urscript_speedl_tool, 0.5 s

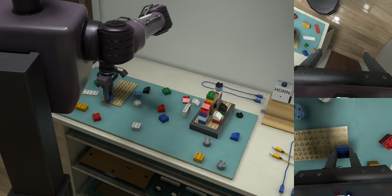R -165 940 1261, 0 100 0, -40 0 -91, 30. L -607 535 1281, 0 100 0, -99 0 13, 110. Base. Camera 991, 0 60 80, 100 -1 0

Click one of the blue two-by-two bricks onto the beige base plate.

speedl(in_tool([-0.001, 0.000, 0.016, -0.01, 0.02, 0.00]), a=5) # right
rq_move(255) # right
speedl(in_tool([0.000, 0.000, 0.000, 0.00, 0.00, 0.00]), a=5) # left
rq_move(0) # left
set_base([0.000, 0.000, 0.000])
